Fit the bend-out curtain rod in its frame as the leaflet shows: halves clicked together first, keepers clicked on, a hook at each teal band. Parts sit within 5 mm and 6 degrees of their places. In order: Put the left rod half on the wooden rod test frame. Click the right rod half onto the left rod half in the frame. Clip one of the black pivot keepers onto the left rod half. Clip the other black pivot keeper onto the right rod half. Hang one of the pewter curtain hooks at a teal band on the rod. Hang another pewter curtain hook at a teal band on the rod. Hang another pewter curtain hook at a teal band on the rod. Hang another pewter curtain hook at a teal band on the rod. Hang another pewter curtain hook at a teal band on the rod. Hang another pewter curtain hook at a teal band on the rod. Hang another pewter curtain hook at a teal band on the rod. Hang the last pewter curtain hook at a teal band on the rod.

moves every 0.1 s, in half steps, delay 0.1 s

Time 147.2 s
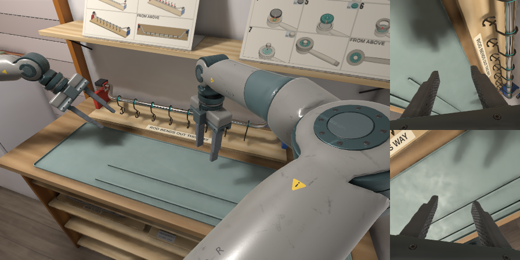C539 R517621369500600500556500417064e546543289 L426621407561579508550454573060e303569375

R499498496
hold
hold
hold
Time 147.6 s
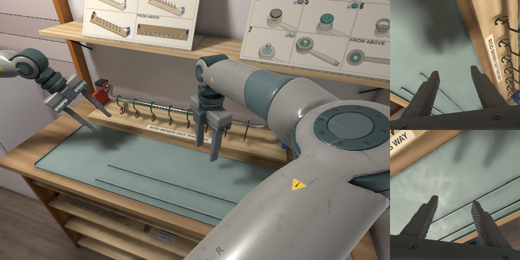C539 R517621369500600500556500417064e546543289 L424621403554584508553459575060e305565375

hold
hold
hold
hold
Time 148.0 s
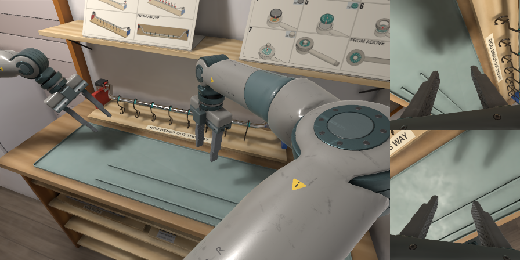C539 R517621369500600500556500417064e546543289 L424621403554584508553459574060e306565375

hold
hold
hold
hold
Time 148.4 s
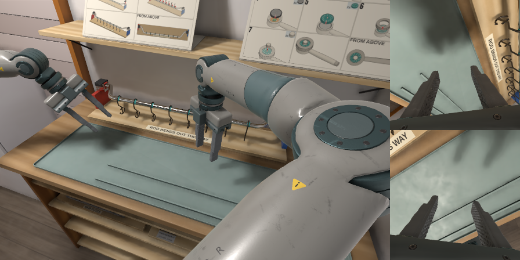C539 R517621369500600500556500417064e546543289 L424621403554584508553459574060e306565375

done
